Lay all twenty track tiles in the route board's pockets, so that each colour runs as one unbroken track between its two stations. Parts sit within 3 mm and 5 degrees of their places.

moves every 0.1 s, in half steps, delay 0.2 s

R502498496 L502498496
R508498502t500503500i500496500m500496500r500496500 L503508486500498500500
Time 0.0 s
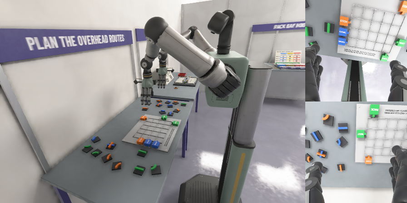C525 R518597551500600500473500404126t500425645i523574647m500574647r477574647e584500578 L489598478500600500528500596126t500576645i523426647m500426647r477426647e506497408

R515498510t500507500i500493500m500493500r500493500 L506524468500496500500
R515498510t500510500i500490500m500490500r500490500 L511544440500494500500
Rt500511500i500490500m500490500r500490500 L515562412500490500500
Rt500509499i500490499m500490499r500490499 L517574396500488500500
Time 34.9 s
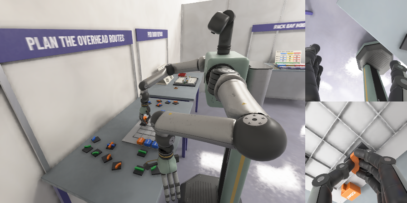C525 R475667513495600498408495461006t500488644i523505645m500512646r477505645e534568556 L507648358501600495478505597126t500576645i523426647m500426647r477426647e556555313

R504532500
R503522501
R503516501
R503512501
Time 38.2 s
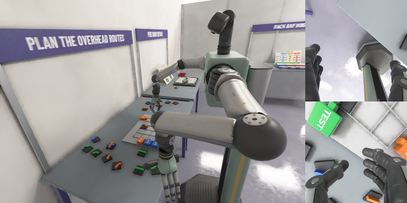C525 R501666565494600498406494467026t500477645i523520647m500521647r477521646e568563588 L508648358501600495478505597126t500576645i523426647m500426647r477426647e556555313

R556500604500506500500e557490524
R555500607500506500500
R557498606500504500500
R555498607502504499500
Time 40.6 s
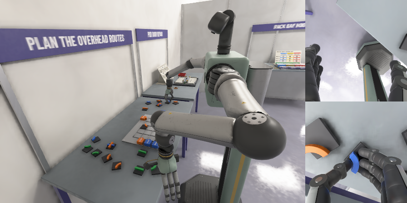C525 R537677638495600499403495478010t500484645i523512647m500513647r477514647e588565595 L508648359501600495478505597126t500576645i523426647m500426647r477426647e555555313

Ri500495500r500494500
Rt500499500i500495500r500494500
Rt500509497i500497498m500492497r500496498
Rt500517492i500494496m500488495r500493495
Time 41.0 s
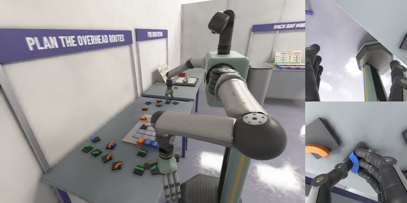C525 R537677638495600499403495478010t500485645i523507647m500513648r477507647e588565595 L508648358501600495478505597126t500576645i523426647m500426647r477426647e555555313

Rt500524488i500491495m500485494r500490494
Rt500522489m500485494r500491495
Rm500484494
Rt500520490
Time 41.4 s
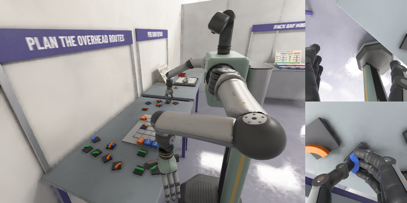C525 R537677638495600499403495478006t500488644i523505645m500512647r477505645e588565595 L508648358501600495478505597126t500576645i523426647m500426647r477426647e555555313

hold
R502492499
R502482499
R502466499
R501452495500498500500
R497450476500488500500
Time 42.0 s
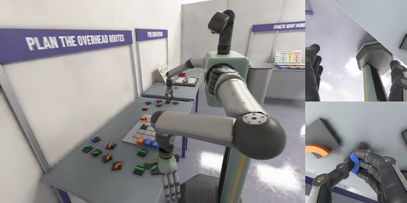C525 R537675638495600499403495477006t500488644i523505645m500512647r477505645e590563596 L507648359501600495478505597126t500576645i523426647m500426647r477426647e555555313

R492460451500472500500
R486472418500450500500
R478482390500434500500
R477490376499426498500
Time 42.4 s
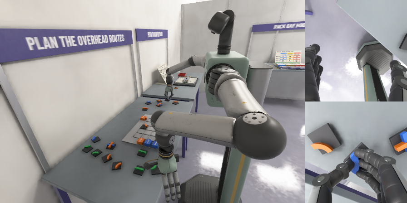C525 R536666630495600499407495463006t500488644i523505645m500512647r477505645e596558597 L508648359501600495478505597126t500576645i523426647m500426647r477426647e555555313

R477496376499426498500e488488500
R475500377500426500500m500483493r500492497
R475498377498426501500
R477500376497426499500
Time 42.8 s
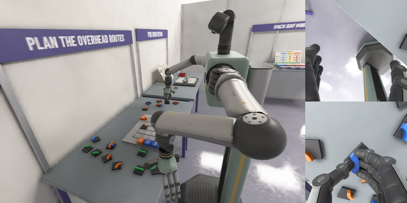C525 R531664604497600497440496420006t500488644i523505645m500512647r477505645e596556597 L508648358501600495478505597126t500576645i523426647m500426647r477426647e555555313

R477498376499426498500
R476498379500426500500e439498488
R476498379498426501500e431498483
R476498379499426498500e420502476
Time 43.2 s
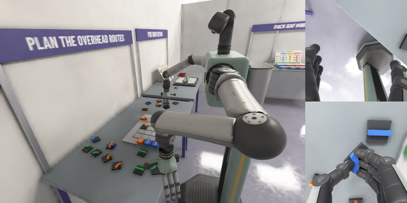C525 R525664578500600496492496400006t500488644i523505645m500512647r477505646e586556596 L508648358501600495478505597126t500576645i523426647m500426647r477426647e555555313

R477500376499426498500e414502470
R474500376498426501500e409504461
R475498377498426501500e407500453
R476498379500426500500
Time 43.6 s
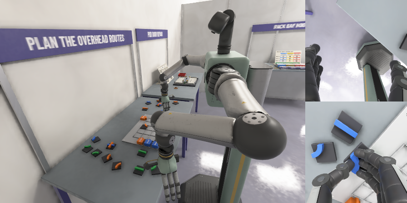C525 R520665551503600496546495411006t500488644i523505645m500512647r477505646e569557589 L507648358501600495478505597126t500576645i523426647m500426647r477426647e555555313

R476498379500426500500
R477498376500426500500
R476498379500426500500
R476500379500426500500e411496402
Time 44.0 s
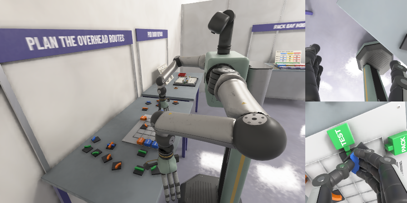C525 R514664524504600498586495450006t500488644i523505645m500512647r477505646e548557575 L507648358501600495478505597126t500576645i523426647m500426647r477426647e555555313

R476500379500426500500
R476504382500426500500
R480508386498430501500i500491495m500482492r500493496
R485510413498446501500
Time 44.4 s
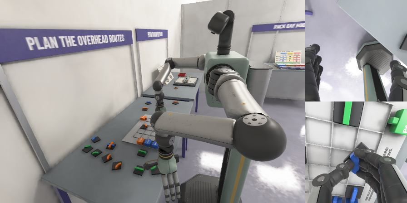C525 R509665497505600501600495504006t500488644i523505645m500512647r477505646e530557552 L507648358501600495478505597126t500576645i523426647m500426647r477426647e556555313

R490510445500466500500
R496506474500484500500
R501500495498496501500
hold
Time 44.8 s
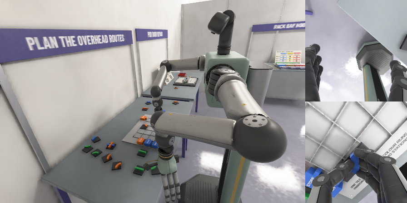C525 R505667480505600502592494538006t500488644i523505645m500512647r477506646e524559538 L507648358501600495478505597126t500576645i523426647m500426647r477426647e555555313

hold
hold
hold
hold
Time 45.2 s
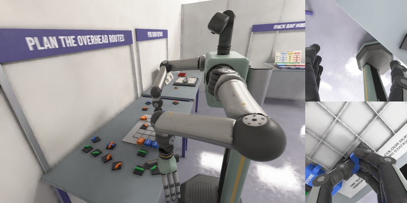C525 R505667480505600502592495539006t500488644i523505645m500512647r477506646e524558539 L507648358501600495478505597126t500576645i523426647m500426647r477426647e555555313

R502498503
hold
hold
hold
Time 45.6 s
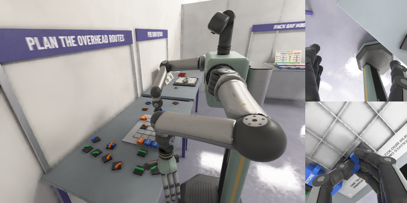C525 R505667480505600502592495539006t500488644i523505645m500512647r477506646e524558539 L507648358501600495478505597126t500576645i523426647m500426647r477426647e556555313

R502514499501496497500
R500530500502494496500i500491496m500482491r500494497
R500530500501496497500
R501520502
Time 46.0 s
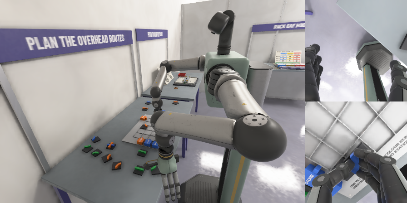C525 R505669480506600502591494540006t500488644i523505645m500512647r477506646e524560537 L508648358501600495478505597126t500576645i523426647m500426647r477426647e556555313

R502514503
R503512501
R503508501
hold
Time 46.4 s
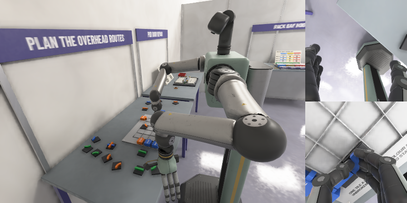C525 R505674480507600502591493541006t500488644i523505645m500512647r477506646e524563536 L507648358501600495478505597126t500576645i523426647m500426647r477426647e556555313

hold
R503500501t500510496i500495498m500490496r500497499
Rt500499500i500499500m500499500r500499500
Ri500501500m500501500r500501500
Rt500499500
R503500501t500499500i500501500m500501500r500501500
Ri500501500r500501500
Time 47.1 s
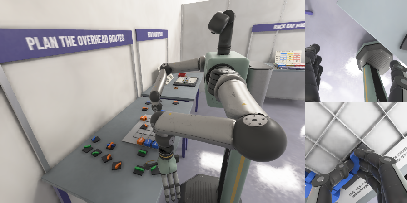C525 R505675480506600502591493541010t500487644i523507646m500514647r477508646e524563536 L507648358501600495478505597126t500576645i523426647m500426647r477426647e555555313

Rt500495500i500506500m500504500r500506500
Rt500489501i500514500m500508499r500514500
Rt500486501r500512500
Rt500486501i500509501m500504500
R501498502t500489501i500503501m500500499r500502501
R501484502t500488501i500504501m500502500r500504501
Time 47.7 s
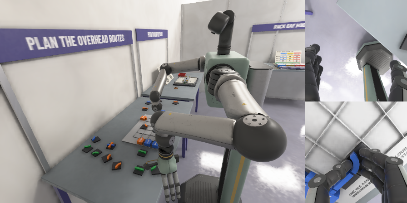C525 R505674480506600502591493541024t500479644i523519646m500521647r477519646e524563536 L508648358501600495478505597126t500576645i523426647m500426647r477426647e555555313

R503470505t500487500i500506500m500506500r500507500
R502464522500502500500t500492500i500510500m500509500r500510500
R503468547500504500500t500496500i500509500m500509500r500509500
R506476580500506500500t500501500e524474563
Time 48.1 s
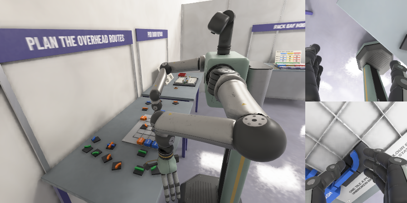C525 R505671481507600502591493541040t500466645i523524647m500524647r477524647e524560539 L507648358501600495478505597126t500576645i523426647m500426647r477426647e555555313

R507484608500508500500e535472582 Le497500502
R507494620500510500500e544480585
R508498621500510500500i500501500m500501500e550490584
R505496621500512500500e554488577
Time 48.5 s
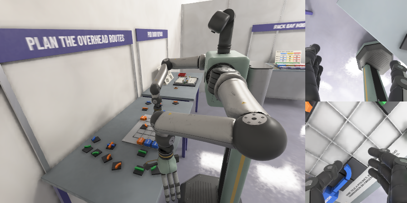C525 R506666503507600502593493535048t500465645i523531647m500531647r477531647e532555556 L508648358501600495478505597126t500576645i523426647m500426647r477426647e555555313

R507500620500512500500e553488569
R505498621501510502500e554486563
R507498620501510502500e556490558
R508498621500510500500e555492553
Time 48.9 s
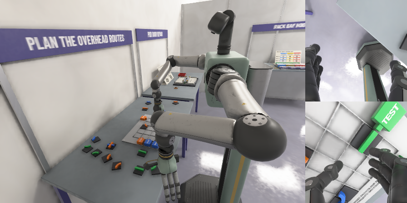C525 R506666526506600502596494528048t500466645i523532647m500532647r477531647e544552572 L507648358501600495478505597126t500576645i523426647m500426647r477426647e556555313

R507498620500510500500e551492546
R507500620500510500500e547494539
R505500621501510502500e546500533
R504498619501510502500e545514532
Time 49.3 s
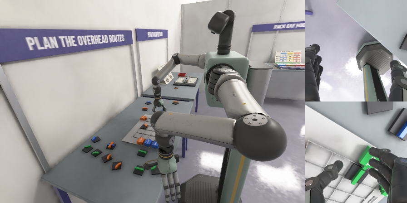C525 R507666552506600501598494521048t500466645i523532647m500532647r477531647e556550582 L507648358501600495478505597126t500576645i523426647m500426647r477426647e556555313

R507498620500510500500
R507498620500510500500
R507500620501510502500
R506500618501512502500
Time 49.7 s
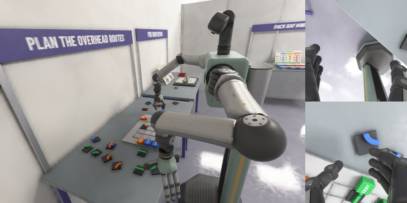C525 R508666578506600500599494514048t500466645i523532647m500532647r477531647e565552587 L508648358501600495478505597126t500576645i523426647m500426647r477426647e556555313

R504502619501512502500
R505504621501510502500e487526494
R505508614502508499500
R505512586503508501500
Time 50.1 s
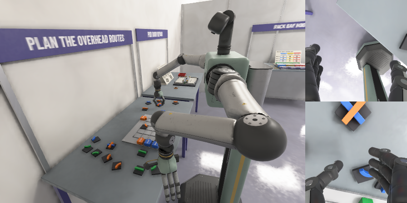C525 R508667604505600500600495505048t500466645i523532647m500532647r477531647e565555588 L508648358501600495478505597126t500576645i523426647m500426647r477426647e556555313

R501512556
R502506527501502502500
hold
R502498499
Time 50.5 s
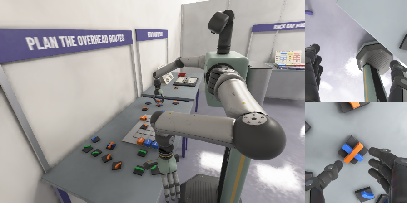C525 R509670621505600500600495501048t500466645i523532647m500532647r477531647e560561584 L507648359501600495478505597126t500576645i523426647m500426647r477426647e556555313

hold
R502502499t500501500i500498500m500498500r500498500
R502516499t500505500i500495500m500495500r500495500
R501530497500502500500i500495500r500495500
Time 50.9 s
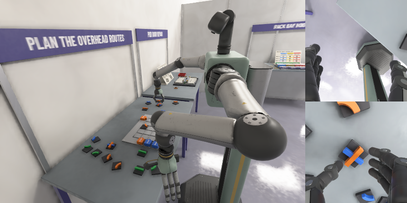C525 R509670621505600500600495501048t500466645i523532647m500532647r477531647e560561584 L508648358501600495478505597126t500576645i523426647m500426647r477426647e556555313

R501532497t500505500i500495500m500495500r500495500
R501526497t500505500i500495500m500495500r500495500
R502516499t500505500i500495500m500495500r500495500
R503508501t500505500i500495500m500495500r500495500
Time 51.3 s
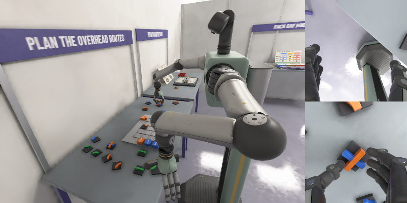C525 R508676621505600500600495500038t500470645i523526647m500526646r477526647e558566582 L507648358501600495478505597126t500576645i523426647m500426647r477426647e556555313

R504504500t500505500i500495500m500495500r500495500
Ri500499500m500495500r500499500
Rt500501500i500501500m500495500
Rt500499500m500495500
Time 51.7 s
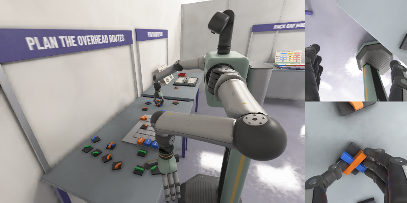C525 R508677621504600500600496500028t500474645i523522647m500521646r477522647e558567581 L508648358501600495478505597126t500576645i523426647m500426647r477426647e556555313

Rm500495500
Rm500495500
Rm500495500
Rt500503499i500497499m500498499r500497499
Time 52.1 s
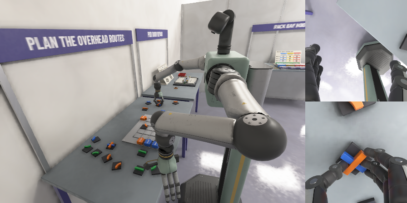C525 R508677621504600500600496500022t500475644i523523647m500515647r477523647e558567581 L508648358501600495478505597126t500576645i523426647m500426647r477426647e556555313

Rt500512497i500492498m500495498r500492498
Rt500521493i500488497m500491496r500488497
Rt500522491i500488496m500489495r500488496
Rt500522491i500488496m500488495r500487496
R504500500t500521492
R504494500
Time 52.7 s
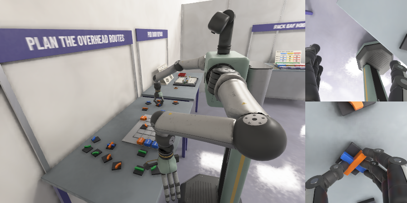C525 R508678621504600500600496500018t500478644i523521646m500513646r477521646e558567581 L507648358501600495478505597126t500576645i523426647m500426647r477426647e556555313

R503484498
R502466499
R502452496
R498450478500498500500
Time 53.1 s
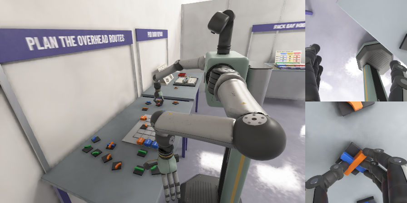C525 R508674621505600500600495500018t500478644i523521646m500513646r477520646e559564583 L507648358501600495478505597126t500576645i523426647m500426647r477426647e556555313

R493458453500496500500
R484470419500494500500
R476482391499492498500
R474492378499490498500
